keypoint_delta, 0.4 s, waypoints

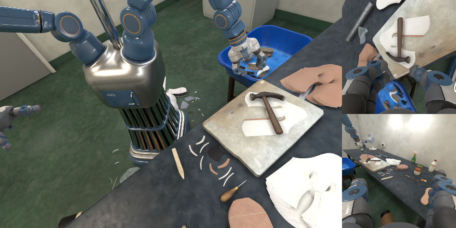R -571 378 323, 95 16 -27, -26 -7 -96, 115, tips 0 -72 116, 15 70 117, -15 70 117. L 216 505 571, 40 88 -27, -91 39 -9, 38, tips 0 31 116, 15 -29 117, -15 -29 118. Camera 731, -16 78 60, 98 20 0

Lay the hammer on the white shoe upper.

done
